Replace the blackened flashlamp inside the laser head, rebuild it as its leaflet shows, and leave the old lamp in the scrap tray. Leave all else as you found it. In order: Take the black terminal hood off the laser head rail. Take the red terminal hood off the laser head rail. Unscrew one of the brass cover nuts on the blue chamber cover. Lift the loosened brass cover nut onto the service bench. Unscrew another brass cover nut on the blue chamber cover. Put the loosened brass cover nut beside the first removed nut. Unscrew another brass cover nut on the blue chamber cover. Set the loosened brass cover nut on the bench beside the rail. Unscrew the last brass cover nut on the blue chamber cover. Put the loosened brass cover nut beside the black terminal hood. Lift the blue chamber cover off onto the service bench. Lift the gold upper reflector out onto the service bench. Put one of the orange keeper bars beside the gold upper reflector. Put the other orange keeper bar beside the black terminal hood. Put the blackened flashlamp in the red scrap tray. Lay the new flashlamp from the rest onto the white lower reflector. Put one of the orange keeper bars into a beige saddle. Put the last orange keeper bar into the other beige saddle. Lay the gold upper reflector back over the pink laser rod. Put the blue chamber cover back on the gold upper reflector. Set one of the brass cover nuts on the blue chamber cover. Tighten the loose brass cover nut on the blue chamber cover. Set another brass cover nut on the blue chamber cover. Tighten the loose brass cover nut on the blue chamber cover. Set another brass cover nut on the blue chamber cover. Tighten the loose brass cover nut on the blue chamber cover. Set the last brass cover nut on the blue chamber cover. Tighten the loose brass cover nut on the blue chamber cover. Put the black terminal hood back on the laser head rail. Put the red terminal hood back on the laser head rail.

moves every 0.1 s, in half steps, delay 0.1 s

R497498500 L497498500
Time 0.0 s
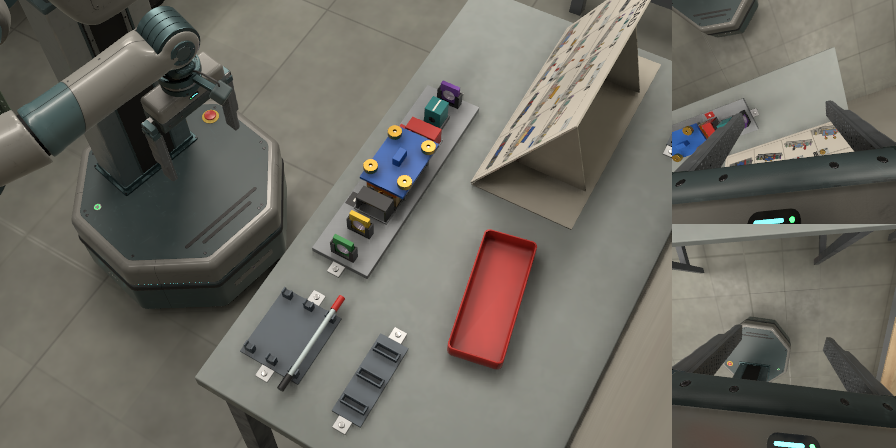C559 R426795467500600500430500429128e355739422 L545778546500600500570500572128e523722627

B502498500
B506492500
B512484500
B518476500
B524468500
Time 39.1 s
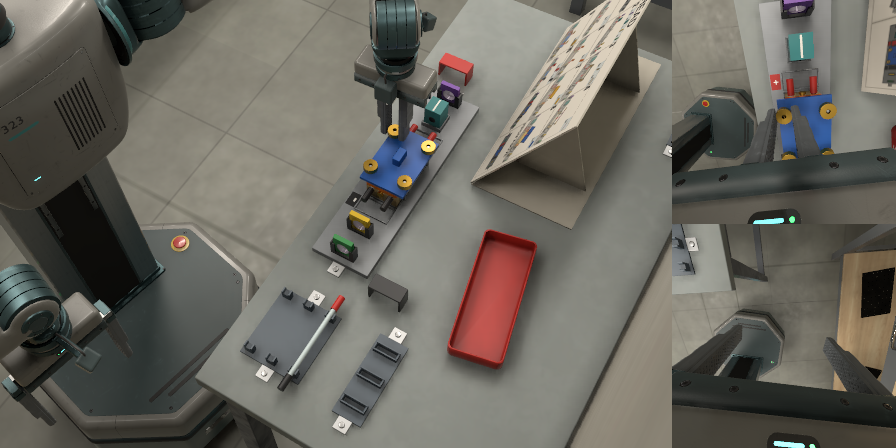C559 R392795365500600500430500429128e322740319 L507812485500600500595500470023e497745569

L498500498500348500500e502494496
L498500498500348500500
L498500498500348500500
L498500498500348500500
L498500498500348500500
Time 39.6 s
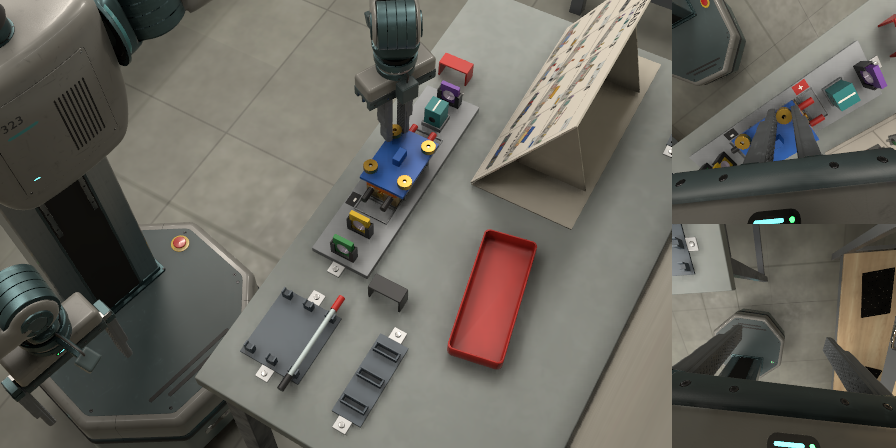C559 R392795365500600500430500429128e322740319 L507812485500600501573500569023e497745569

L498500498500348500500
L498500500500348498500e500494498
L500500500500348498500
L500500500500348500500
L500500500500348500500
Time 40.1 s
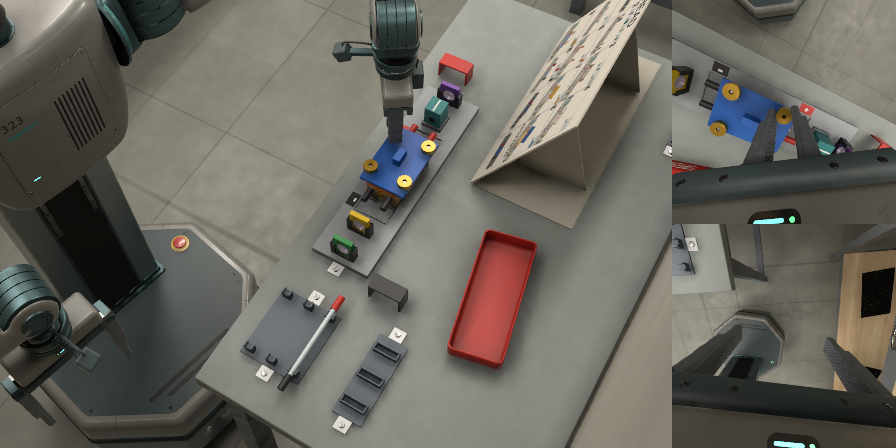C559 R392795365500600500430500429128e322740319 L507812485500600500475500597023e497744569

L500500500500348500500
L500500500500348500500
L498500500500350500500
L498500500500416500500e500494500
L498500500500508500510
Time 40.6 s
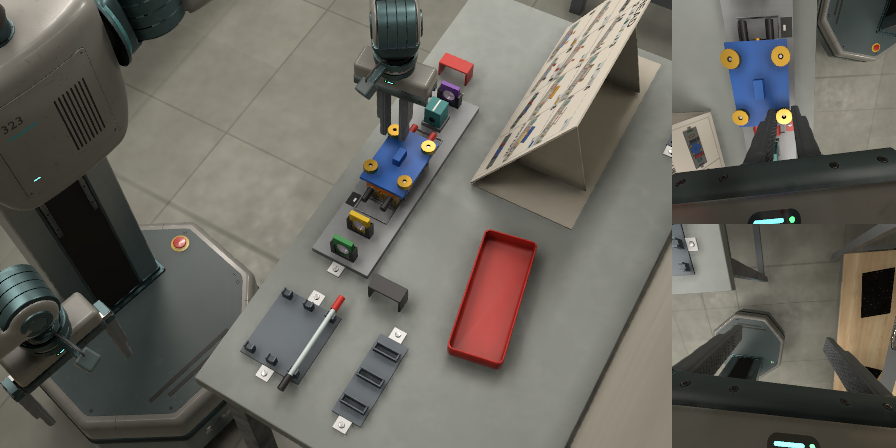C559 R392795365500600500430500429128e322740319 L507812485500600500405500531023e497745569

L498500500500592500500
L498500500500634500500
L498500500500648500500
L498500500500652500500
L498500500500654500500
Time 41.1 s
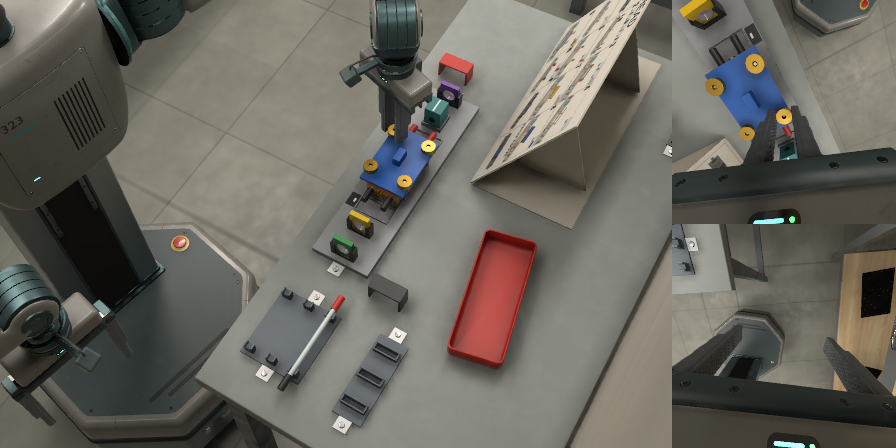C559 R392795365500600500430500429128e322740319 L507812485500600500455500590034e497745569

L498500502500654500500e502496494
L498496502500652498500
L498496502500652498500
L498498500500652500500
L498498500500652500500
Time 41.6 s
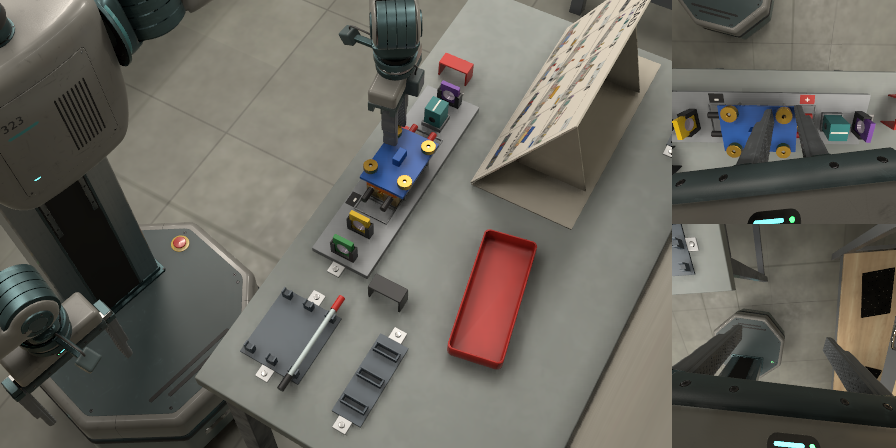C559 R392795365500600500430500429128e322740319 L507812485500600500558500582033e497745569

L498500500500652500500e502498496
L498498500500652500500
L498498500500652498500
L498498500500652498500
L498498500500652498500
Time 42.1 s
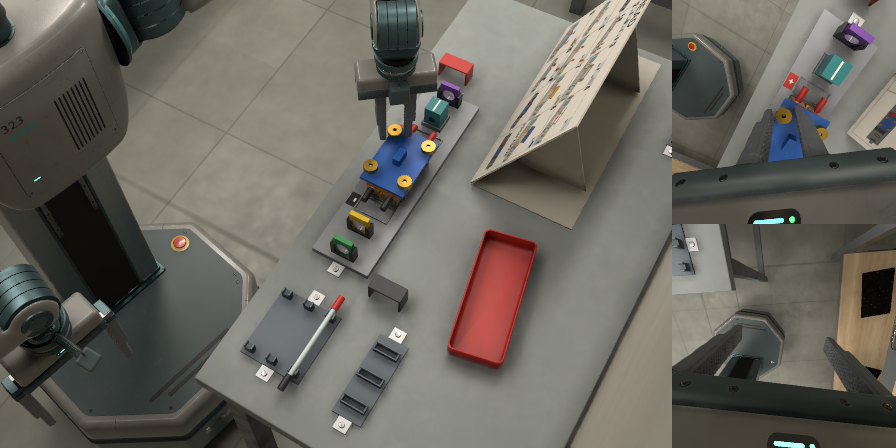C559 R392795365500600500430500429128e322740319 L507812485500600500599500489033e497745569

L498496500500652500500e502496496
L498498500500652500500
L498498500500652500500
L498498500500652498500
L498498500500652498500
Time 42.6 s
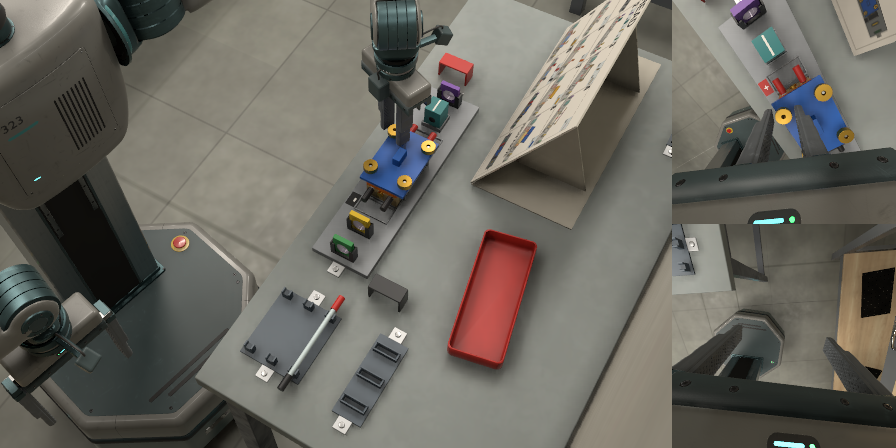C559 R392795365500600500430500429128e322740319 L507812485500600500538500408033e497745569

L496498500500652500500e502498496
L496498500500650500500
L498496500500650500500
L498498500500652500500
L498498502500652500500
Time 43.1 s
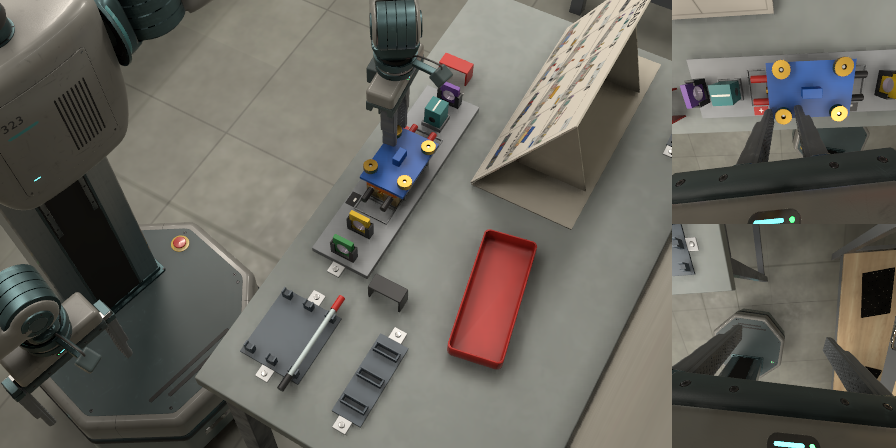C559 R392795365500600500430500429128e322740319 L507812485500600500446500416033e497745569

L498498502500610500500e500496498
L498496500500520500500
L498496500500432500480
L498496500500374500500
L498498500500354500500
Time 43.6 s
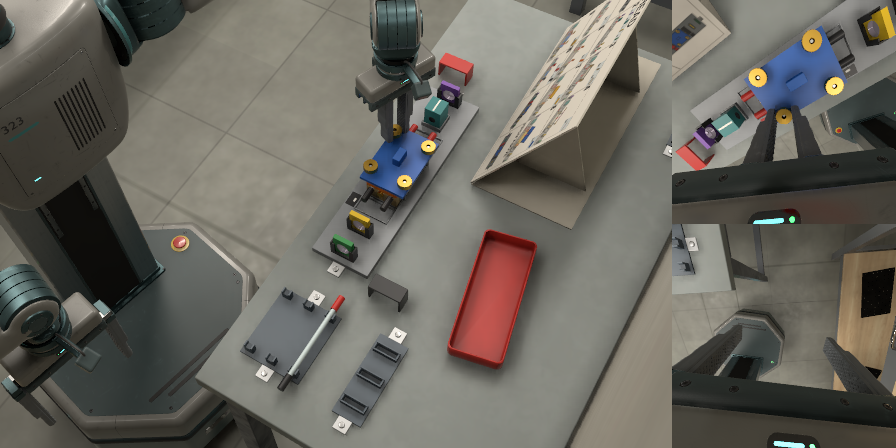C559 R392795365500600500430500429128e322740319 L507812485500600500429500429024e497745569

L498498500500348500500
L498498500500348500500e502496496
L496498500500348500500
L496496500500348500500
L496496500500348500500
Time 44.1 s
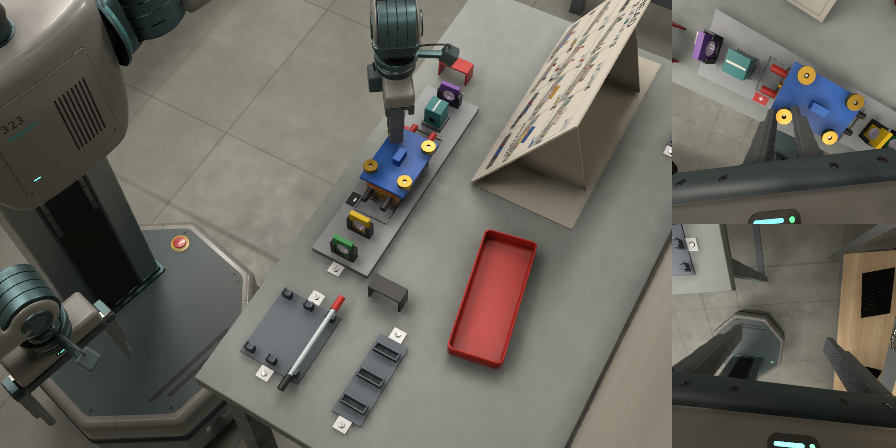C559 R392795365500600500430500429128e322740319 L507812485500600500527500404024e497745569

L496496500500348500500
L498496500500348500500e502494494
L498496500500348500500
L498496500500348500500
L498496498500348500500
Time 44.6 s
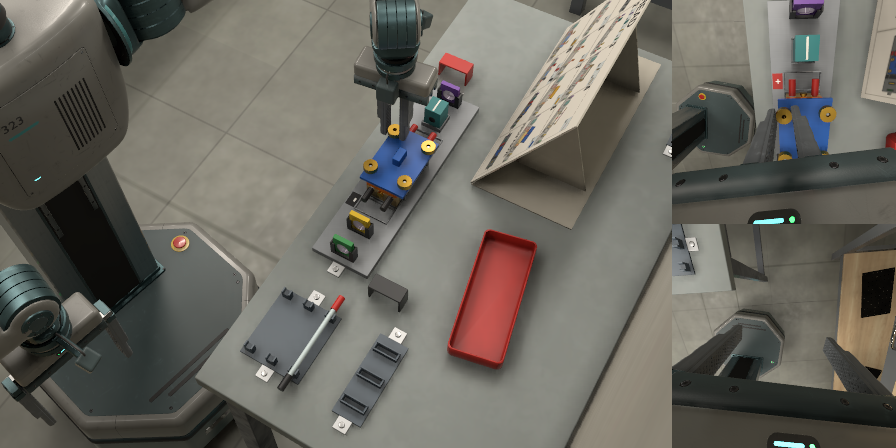C559 R392795365500600500430500429128e322740319 L507812485500600500597500478024e497745569

L498496498500348500500
L498496498500348500500e502492496
L498494498500348500500
L498494500500348500500
L498494500500348500500
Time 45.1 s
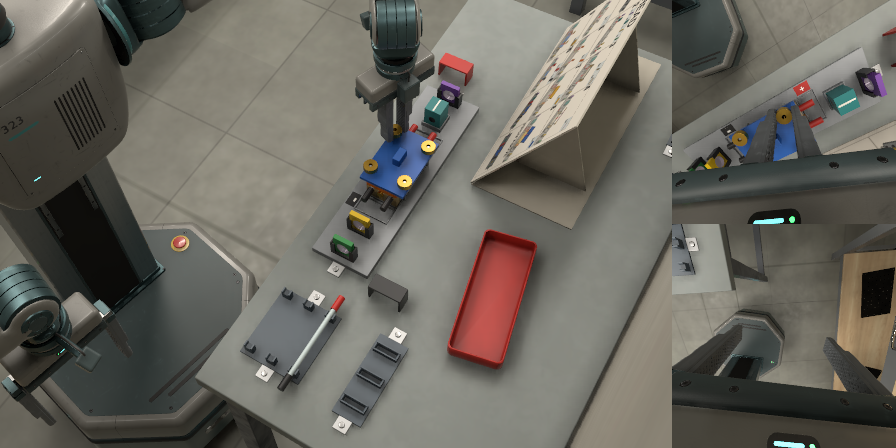C559 R392795365500600500430500429128e322740319 L507812485500600500567500575024e497744569

L498494500500348500500
L498494500500348500500
L498494500500348500500
L498494500500348500500e502494494
L498494500500348500500
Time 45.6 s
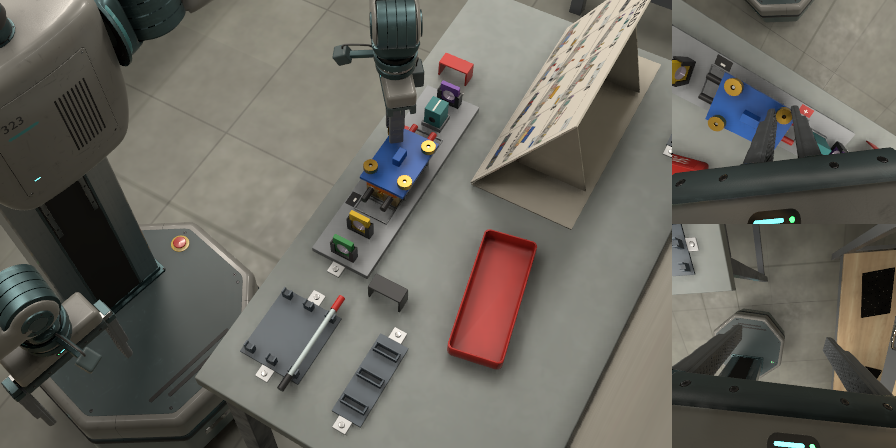C559 R392795365500600500430500429128e322740319 L507812485500600500467500594024e497745569

L498494500500348500500
L498494500500348500500
L498496500500358500500
L498498500500400500500
L498496500500446500500
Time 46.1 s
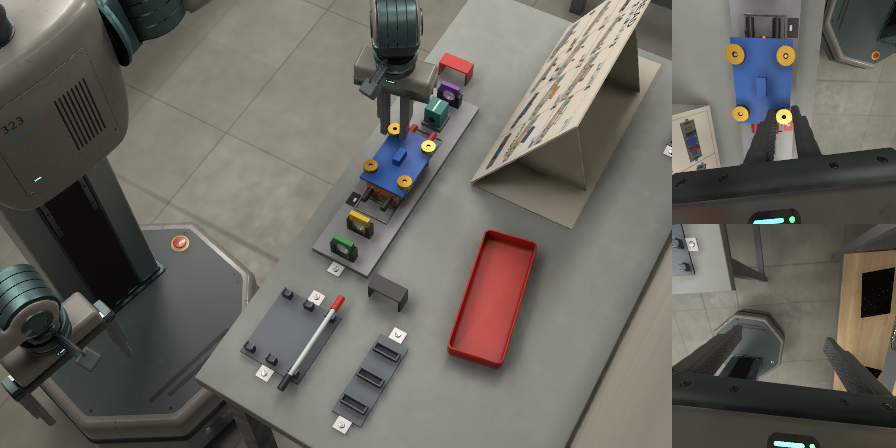C559 R392795365500600500430500429128e322740319 L507811485500600500403500523024e497745569

hold
hold
hold
L498496500
L498482500
L498468498500504500500
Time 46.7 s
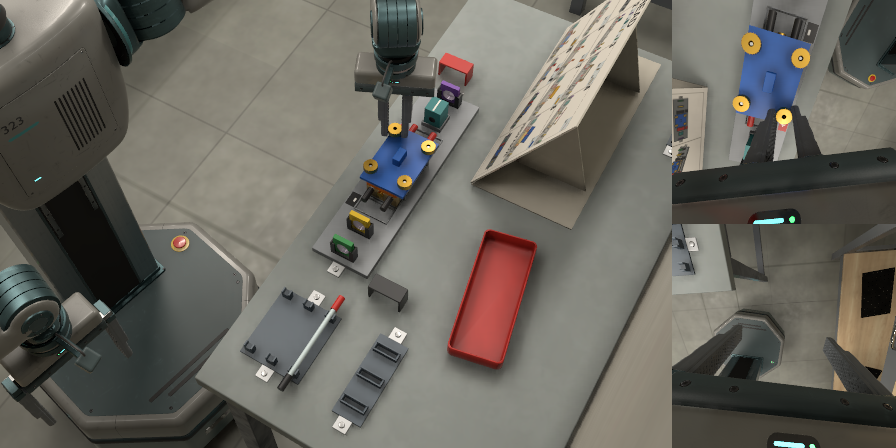C559 R392795365500600500430500429128e322740319 L507811485500600500401500515024e497745569

L497462488500524500500
L498468472500554500500e518478467
L501482442500594500500e532470440
L501490414500626498500
L503496388500646498500
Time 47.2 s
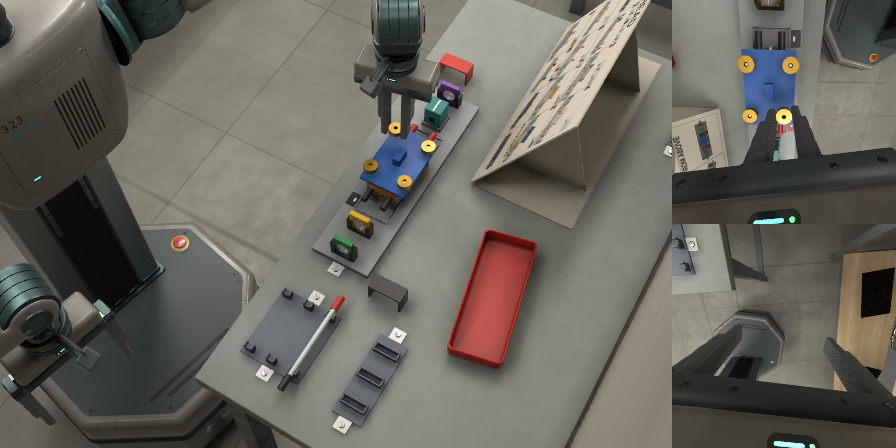C559 R392795365500600500430500429128e322740319 L508806477499600500416499555024e501740562

L503498376500654498500
L502498368500656500500e548474367
L502498366498656500500e540474365
L502496368498656500500
L502498372498654500500
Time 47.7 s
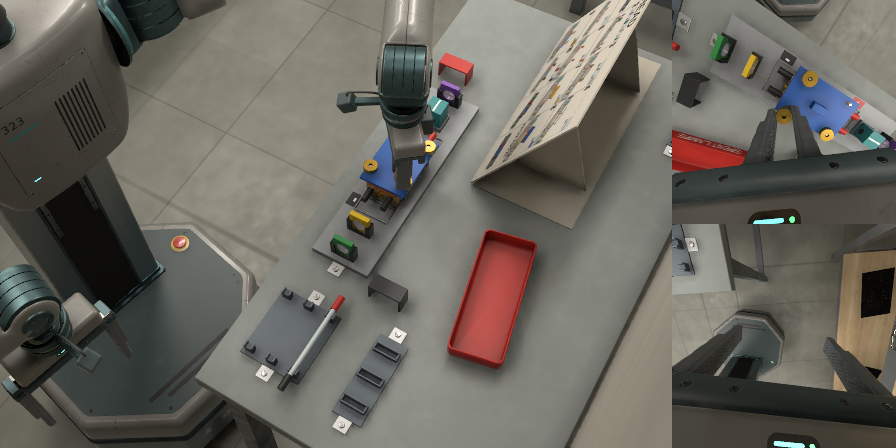C559 R392795365500600500430500429128e322740319 L509806451499600501509499600024e510735536

L501508384498652498500
L502522400498650498500e514508395
L502550428498650498500e510522425
L499576456498650500500e507536449
Re500496500 L499590478498650500500e506548470
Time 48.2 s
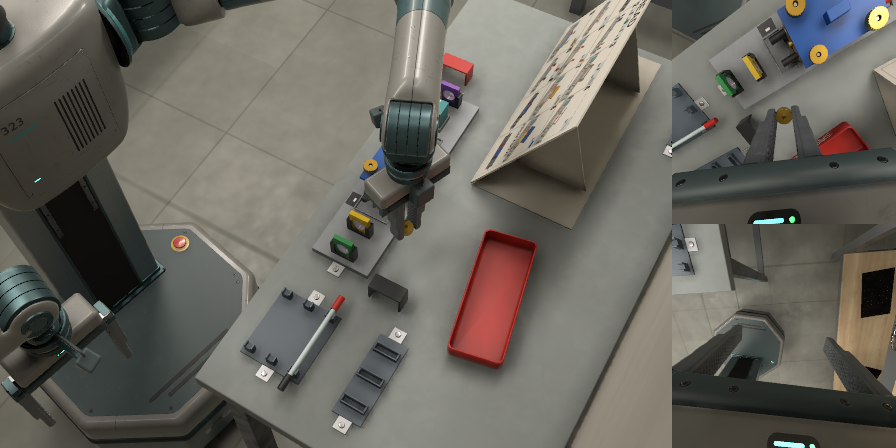C559 R392795365500600500430500429128e322740319 L509812432500600501592500540024e513737516

L500588492498650500500e505546486
L500570498498636498500
L498552502498614498500
L498530502500578498500
hold
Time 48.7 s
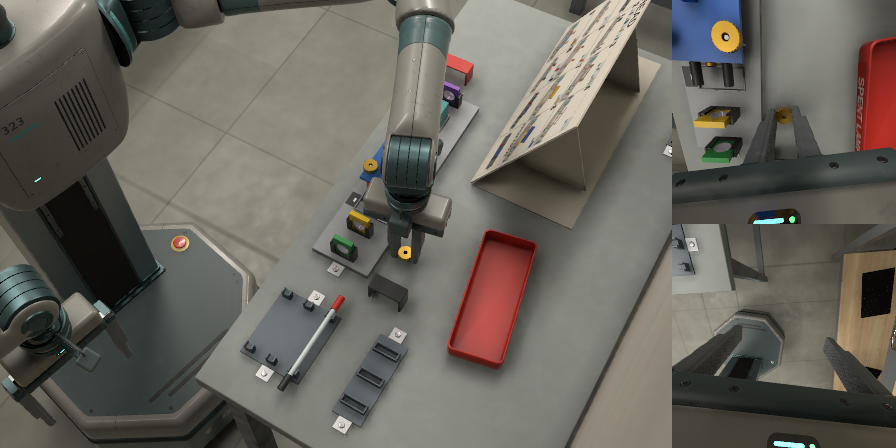C559 R392795365500600500430500429128e322739319 L509826431500600500589500454024e514745515

L498502502500518500500
hold
hold
hold
L498502502500500500511
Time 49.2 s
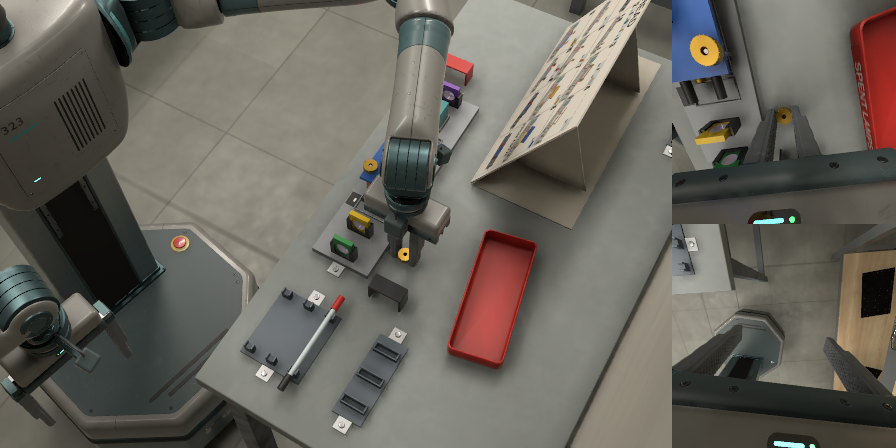C559 R392795365500600500430500429128e322739319 L509827431500600500584500446024e514745515

hold
hold
hold
L498492500
L498480500
L498460502500502500500
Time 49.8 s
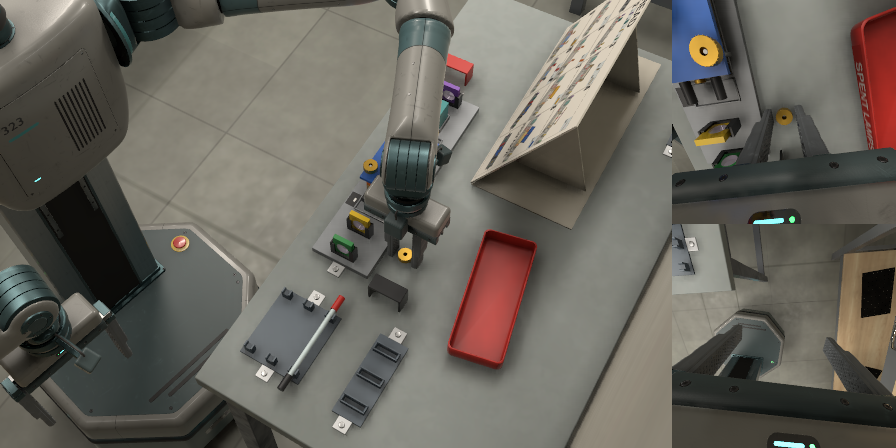C559 R392795365500600500430500429128e322739319 L509827431500600500584500447035e514745515

L498430508500518500500
L499406520500540500500
L500402540500576500500e494458536
L500416560500608500500e491464559
L501446582500630500500
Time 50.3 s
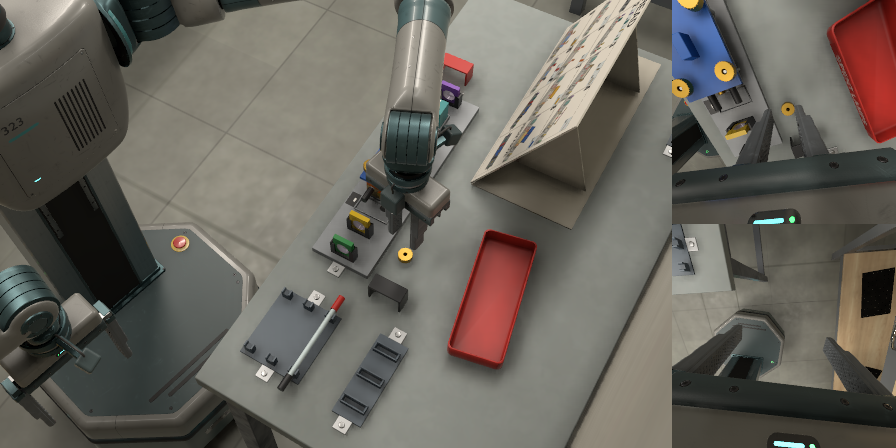C559 R392795365500600500430500429128e322739319 L510811436500600500561500421035e513738521

L502472596500640500503
L502490600502642500500
L502496594502644498500e483512587
L501500576502644500500e484508569
L499498554500644500500
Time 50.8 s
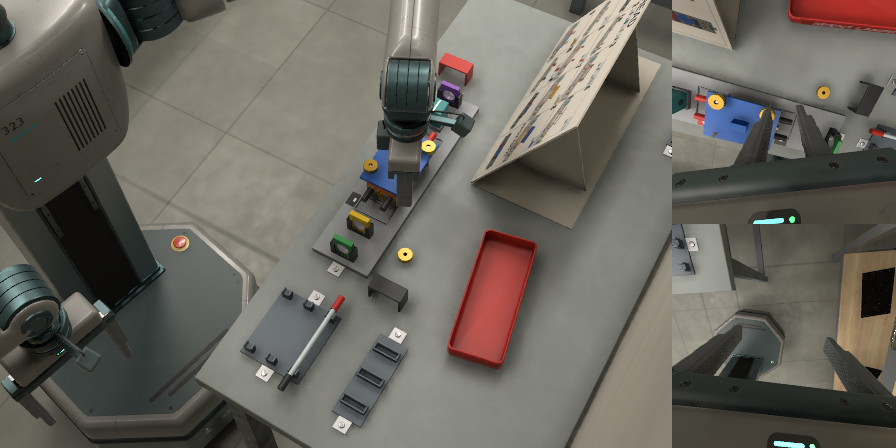C559 R392794365500600500430500429128e322739319 L510807454500600500467500405038e510740539

L498498532500642500500
L497498516500636500500
L498504506500614500500
L498508502500586500500e502502496
L498508500502550500500
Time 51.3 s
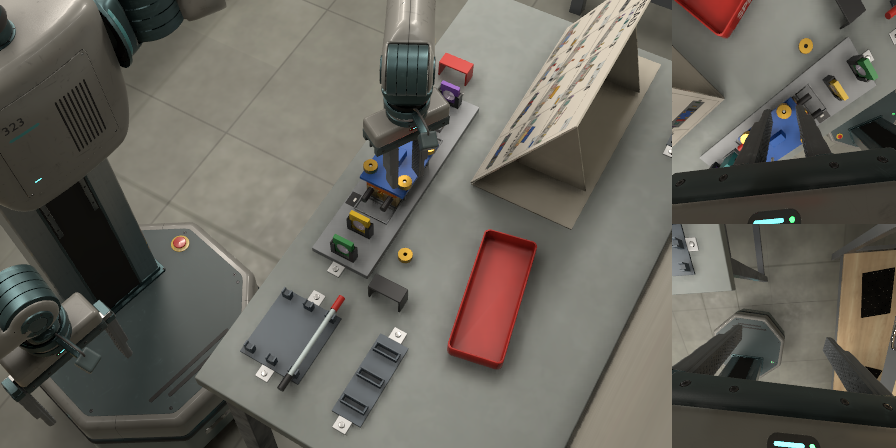C559 R392795365500600500430500429128e322740319 L510808458500600500406500465038e509742544

hold
hold
hold
hold
L498506502498502500500
L496516502498506500500
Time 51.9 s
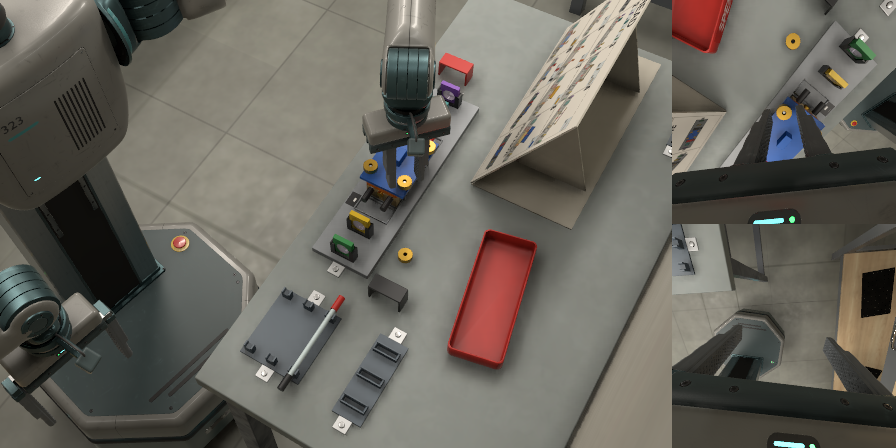C559 R392795365500600500430500429128e322739319 L510809458500600500403500475038e509741543

L496522502498508500500
L496520502500508500500
L498514502
L498506500500504500475
hold
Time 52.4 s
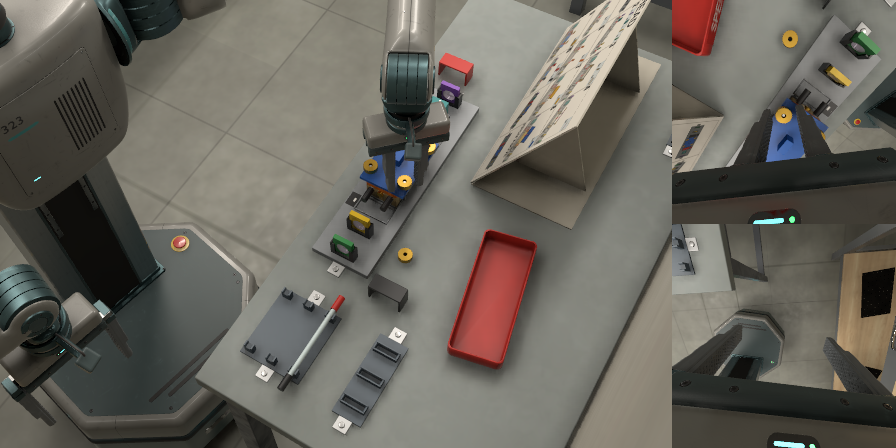C559 R392795365500600500430500429128e322739319 L510813458500600500402500479030e509743544

L498498500
hold
L498498500500492498500
L498498500500452498500
L498498500500406498500
L498498500500370500500e502498494
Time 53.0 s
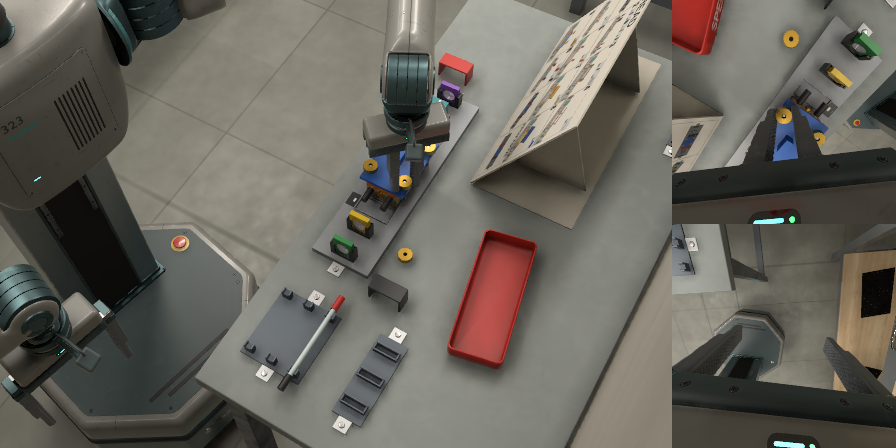C559 R392795365500600500430500429128e322739319 L510813458500600500405500468024e509743544

L498498500500354500500
L498498500500350500500
L498498500500348500500e502498492
L498498502500348500500
L498498502500348500500
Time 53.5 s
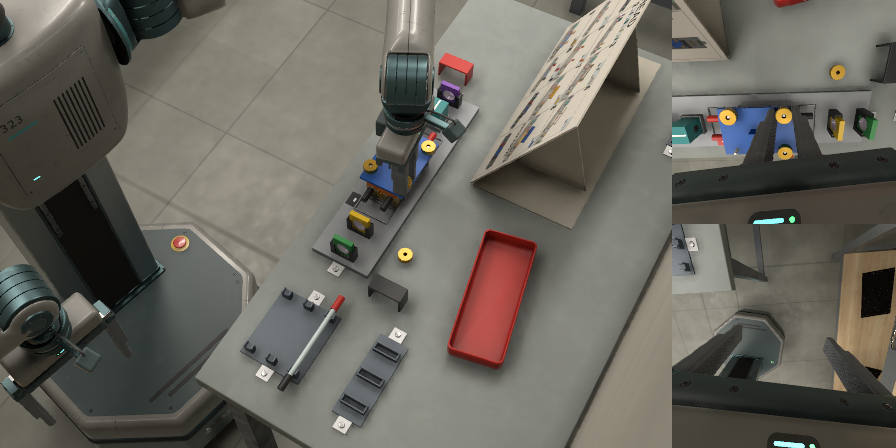C559 R392795365500600500430500429128e322739319 L510813458500600500477500403024e509743544

L498498502500348500500e502496492
L498498502500348500500
L498498502500348500500
L498498502500348500500e502496492
L498498502500348500500
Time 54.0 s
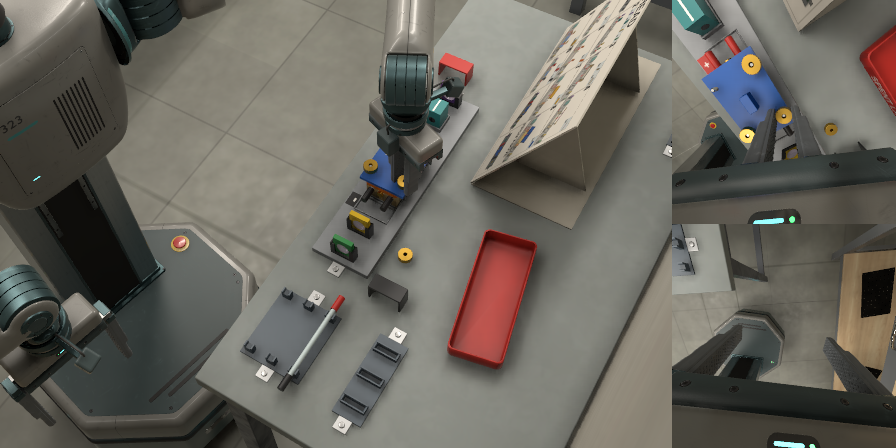C559 R392795365500600500430500429128e322739319 L510813458500600500574500433024e509742543

L498498502500348500500
L498496502500348500500e500492498
L498496502500348500500
L498496502500348500500
L496496502500348500500
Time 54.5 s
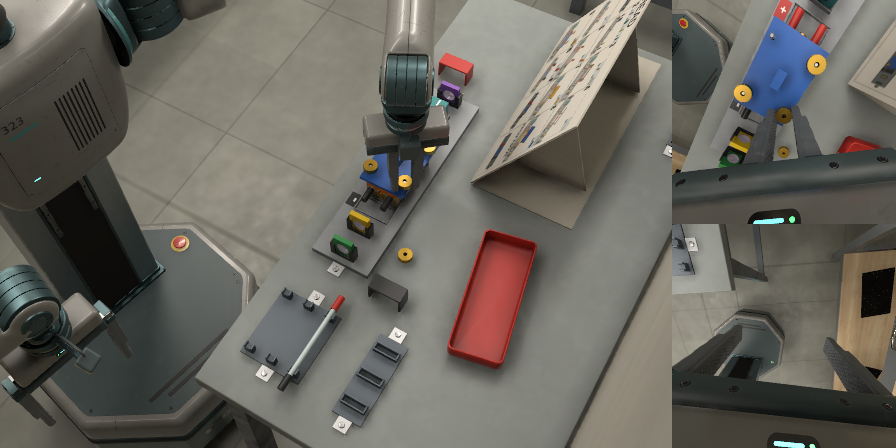C559 R392795365500600500430500429128e322740319 L510813458500600500597500523024e509741543

L496496502500348500500e502498496
L496496502500348500500
L496496502500348500500
L496496502498348500500e500496498
L496496502498348500500
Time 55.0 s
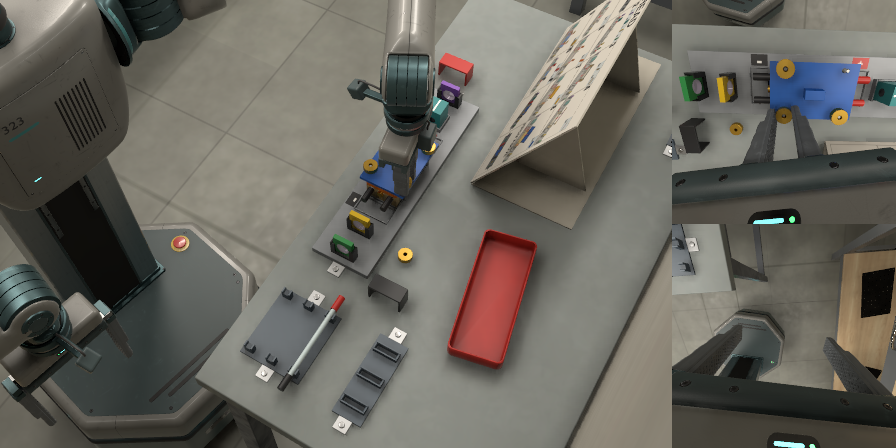C559 R392795365500600500430500429128e322739319 L510813458500600500517500599024e509741543

L496496502498348500500
L496496502498354500500e500496496
L496496500500424500500
L496496500500516500510
L496496500500598500509
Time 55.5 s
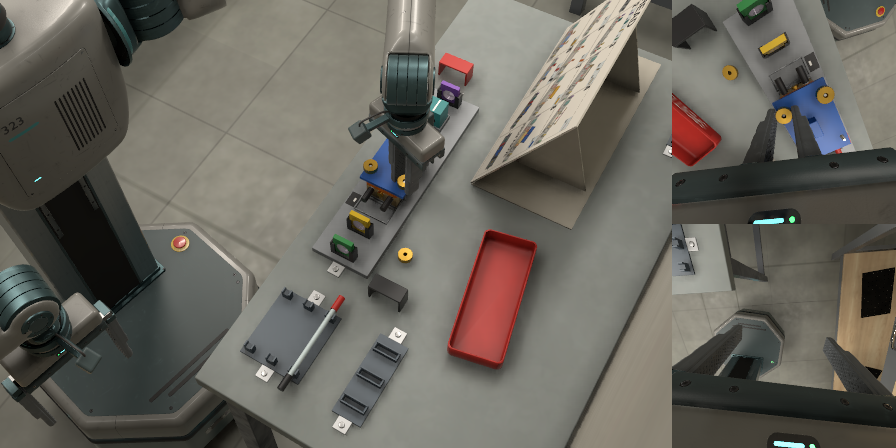C559 R392795365500600500430500429128e322739319 L510813458500600500434500576024e509741543

L498498500500638500500e502502496
L498498500500650500500
L498500502500652500500
L498498500500652500500e502500494
L498498502500652500500
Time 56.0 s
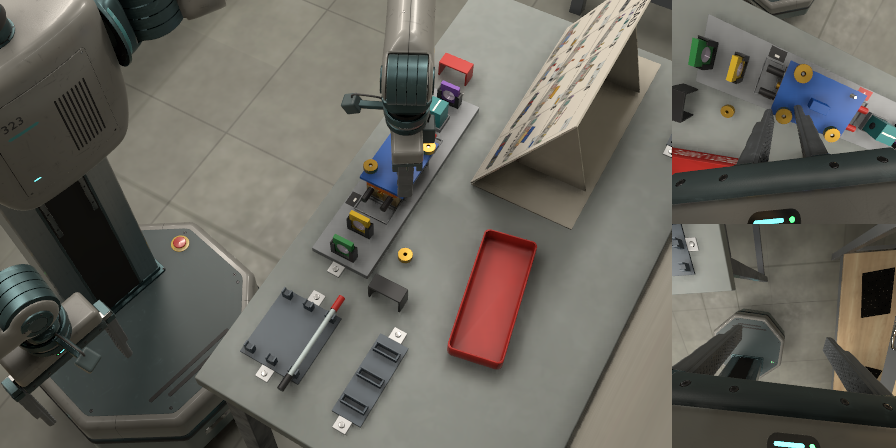C559 R392795365500600500430500429128e322739319 L510812458500600500522500598033e509741543

L498498500500652500500
L498498502500652500500
L498498502500652500500e502502494
L498498500500652500500
L498498500500652500500
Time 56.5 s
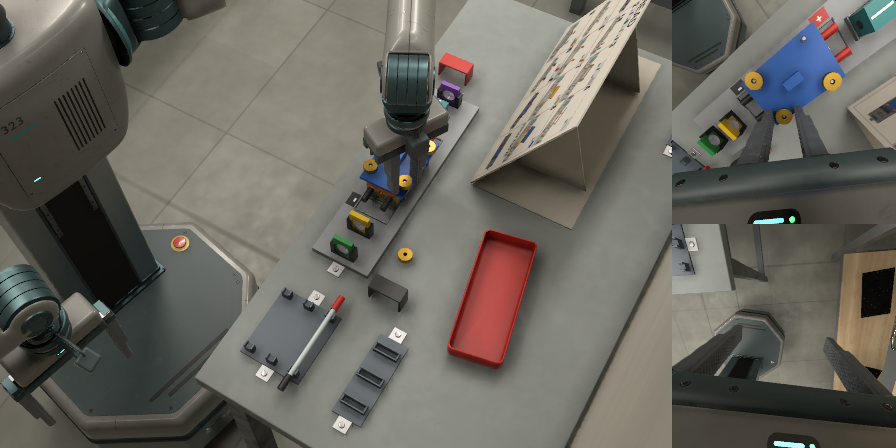C559 R392795365500600500430500429128e322739319 L510813458499600500596500527033e509742543

L498498500500652498500e502502494
L498498500500650498500
L498498500500650498500
L498498500500652500500e502500494
L498498500500652500500
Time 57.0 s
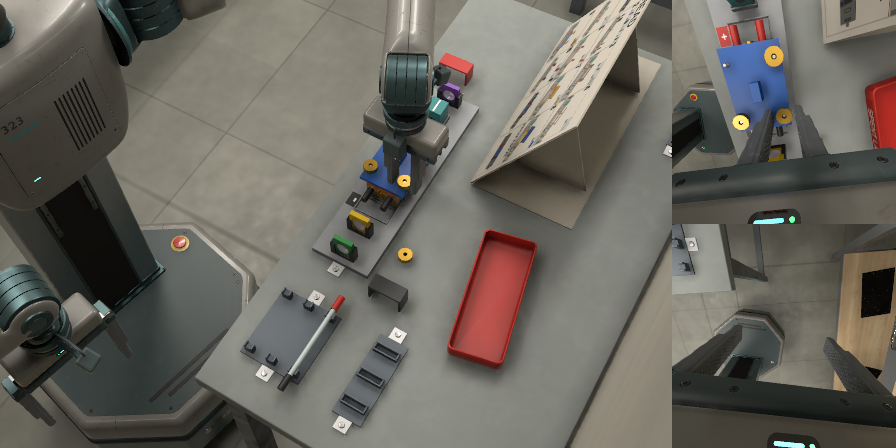C559 R392795365500600500430500429128e322739319 L510813458500600500571500429033e509743543

L498498500500652500500
L498498500500652500500e500498500
L498498502500652500500
L498496500500652500500
L498496500500652500500
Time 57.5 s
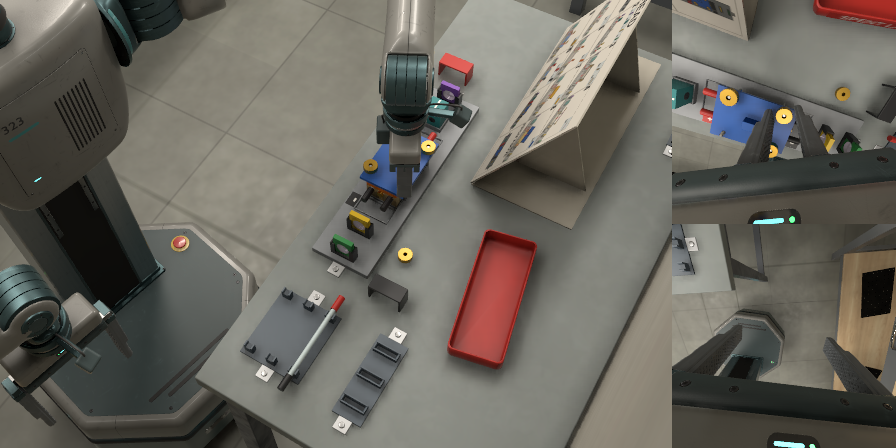C559 R392795365500600500430500429128e322740319 L510813458500600500472500404033e509742543

L498498500500652500500e502504498
L498498502500650500500
L498498502500592500500
L498498502500500500500
L498498500500416500480e502496496
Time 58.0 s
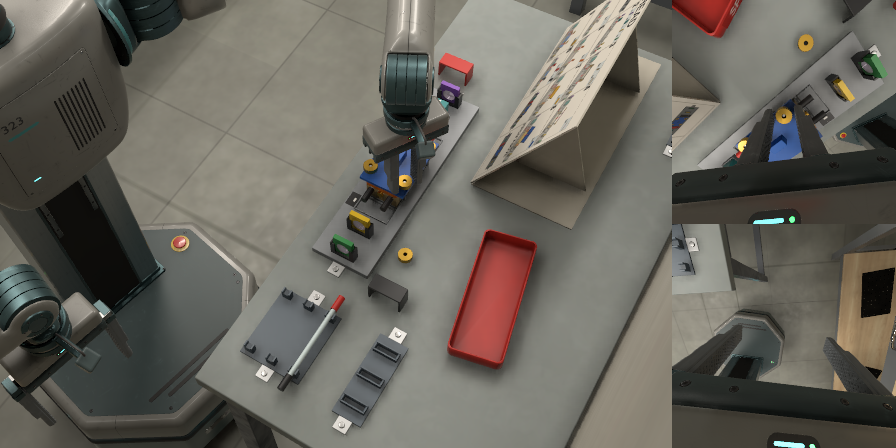C559 R392795365500600500430500429128e322739319 L510813458500600500406500465033e509743543

L498498500500368500500
L498498500500352500500
L498498500500350500500e500494498
L498498502500348500500
L498498502500348498500
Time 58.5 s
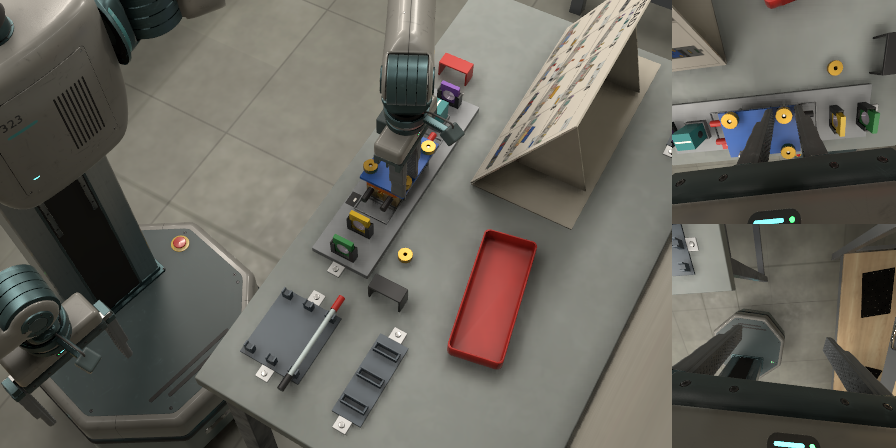C559 R392795365500600500430500429128e322740319 L510813458500600500469500405028e509742543

L498496502500348498500
L498496502500348500500e502494494
L498496502500348500500
L498496502500348500500
L498496502500348500500
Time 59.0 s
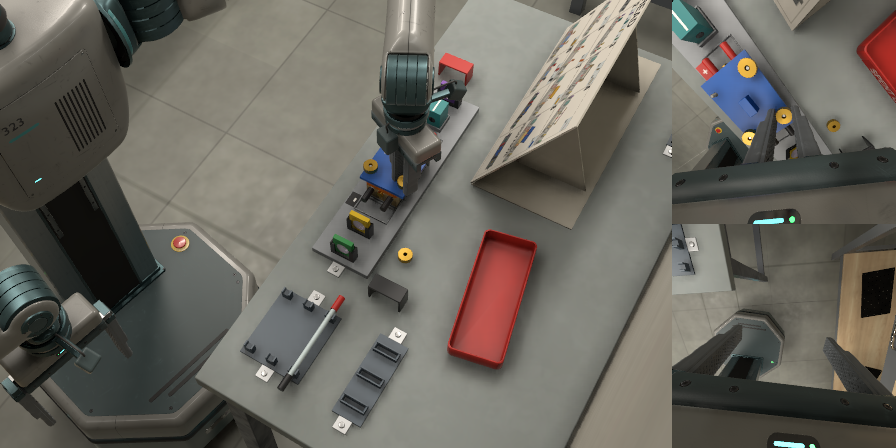C559 R392794365500600500430500429128e322739319 L510813458500600500569500427024e509742543

L498496502500348500500e502498492
L498496502500348500500
L498496502500348500500
L498496502500348500500e502496492
L498496502500348500500
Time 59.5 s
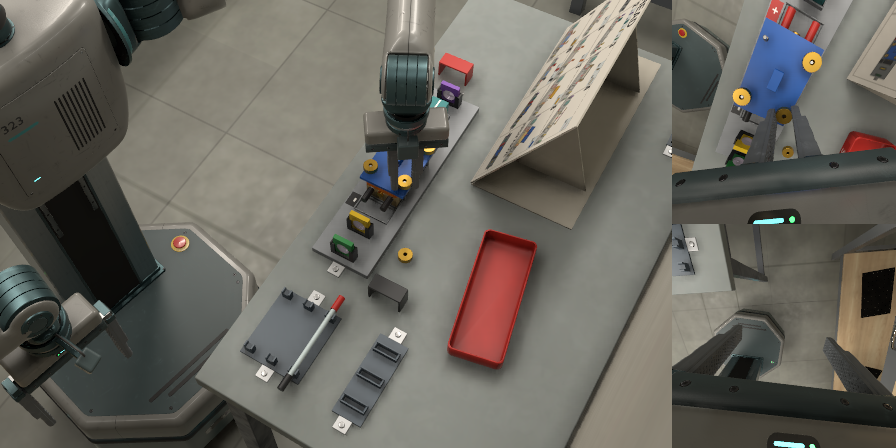C559 R392795365500600500430500429128e322739319 L510813458500600500597500525024e509742543

L498496502500348500500
L498496502500348500500e500492498
L498496502500348500500
L496496502500348500500
L496496502500348500500
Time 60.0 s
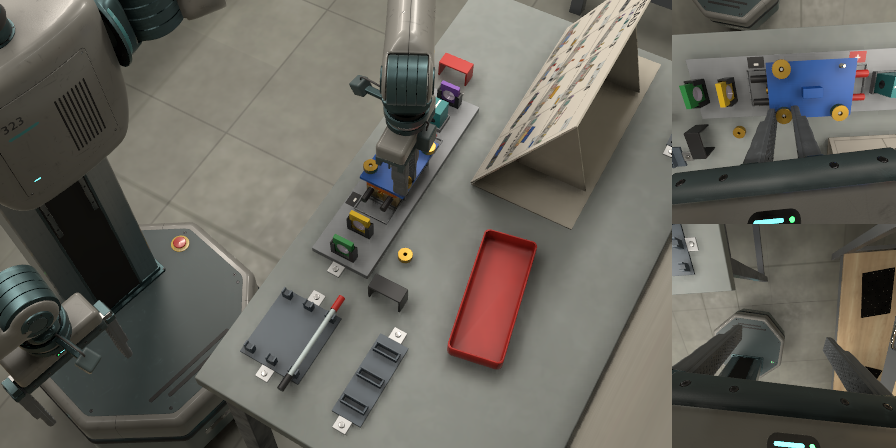C559 R392795365500600500430500429128e322740319 L510813458500600500525500597024e509741543

L496496502500348500500e502496496
L498496502500348500500
L498496502500370500500
L498496502500414500500
hold
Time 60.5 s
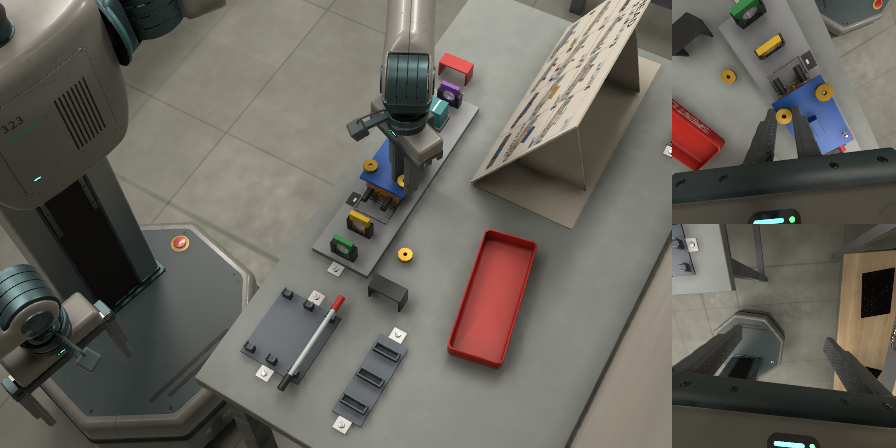C559 R392795365500600500430500429128e322739319 L510813458500600500431500572024e509741543

hold
hold
hold
L498496500500546500510
L498496500500594500500e500494498
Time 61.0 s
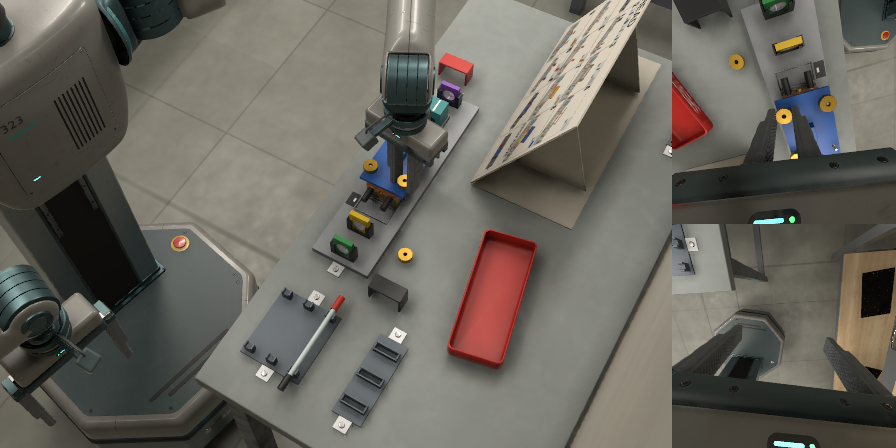C559 R392795365500600500430500429128e322739319 L510812458500600500424500565028e509741543

L496496500500634500500
L496498500500648500500
L498496500500652500500
L498498502500652500500e502502498
L498498502500652500500
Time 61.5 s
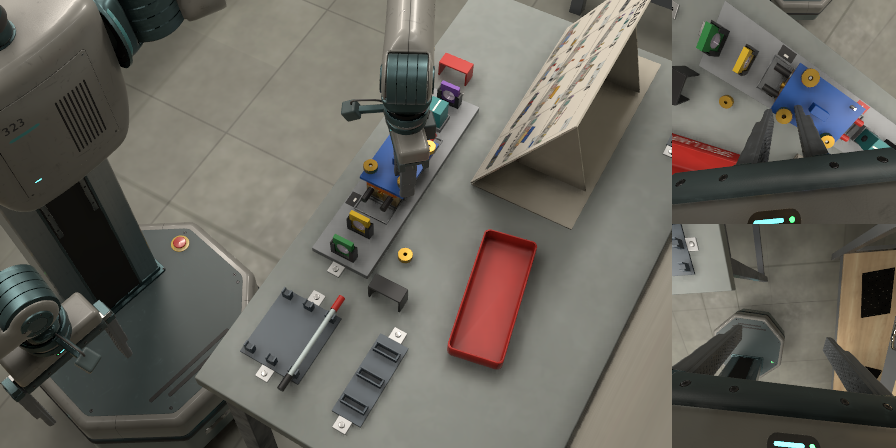C559 R392795365500600500430500429128e322740319 L510812458500600500505500600034e509741543

L498498502500652500500
L498500500500652500500
L498500500500652500500e502500494
L498498500500652500500
L498496500500652498500
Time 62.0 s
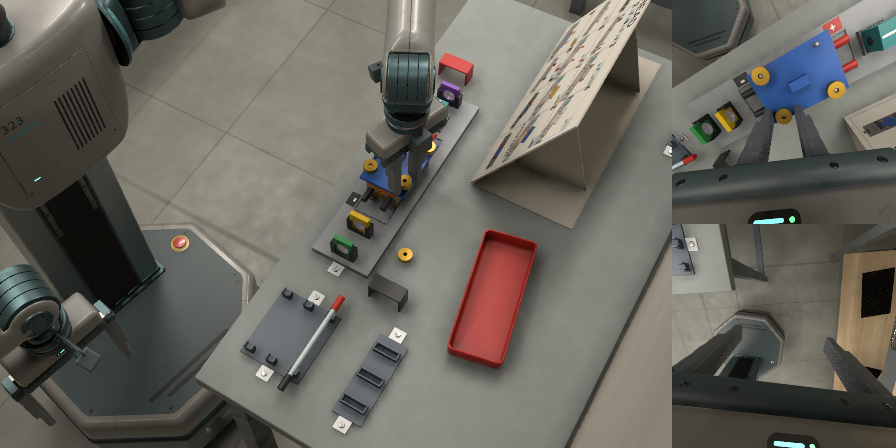C559 R392795365500600500430500429128e322739319 L510812458499600500590500543034e509741543

L498496500500652498500
L498498500500652500500e502500496
L498498500500652500500
L498498500500652500500
L498498500500652500500
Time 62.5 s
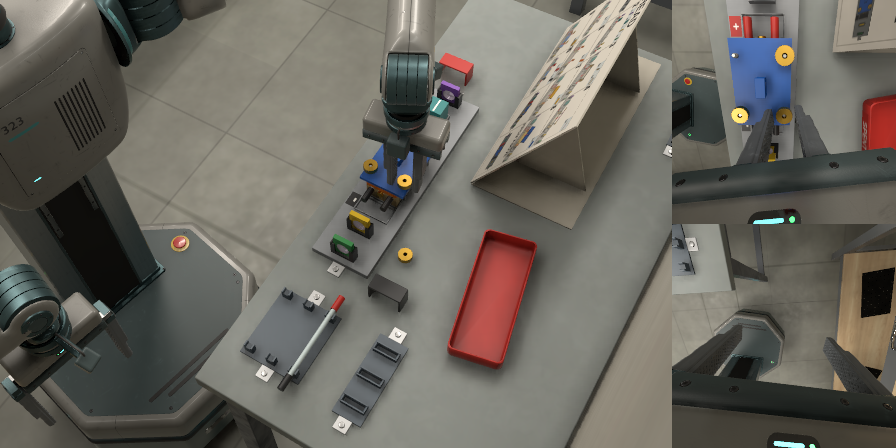C559 R392795365500600500430500429128e322739319 L510812458500600500581500442034e509742543

L498498502500650500500e502502496
L498498502500650500500
L498498502500652498500
L498498500498652498500e500500496
L498498500498652500500
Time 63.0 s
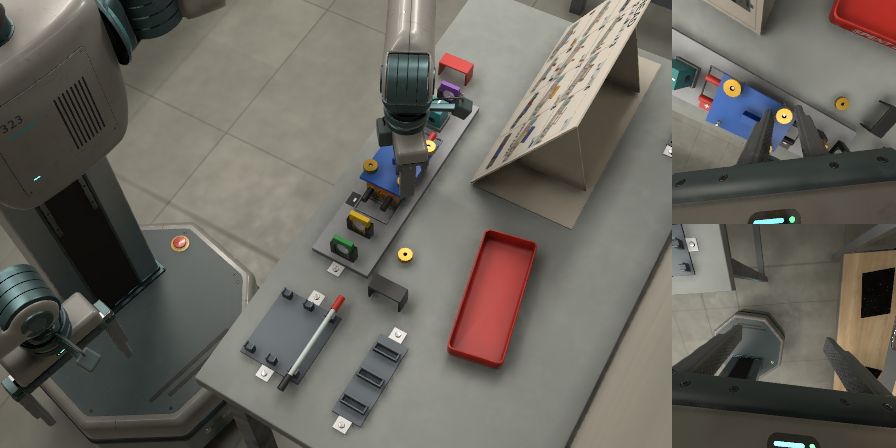C559 R392795365500600500430500429128e322739319 L510812458500600500489500401034e509743543

L498498500500652500500
L498498500500652500500
L498498500500646500500e502500494
L498498500500576500500
L498496502500482500479
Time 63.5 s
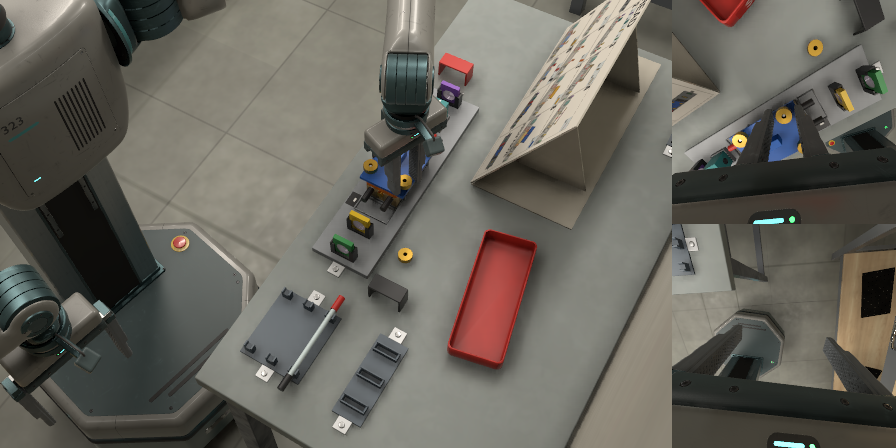C559 R392795365500600500430500429128e322739319 L510812458500600500408500460034e509743543

L498498502500402500500
L498498502500362500500e502500494
L498498502500350500500
L498498502500348500500e502496494
L498498502500348500500
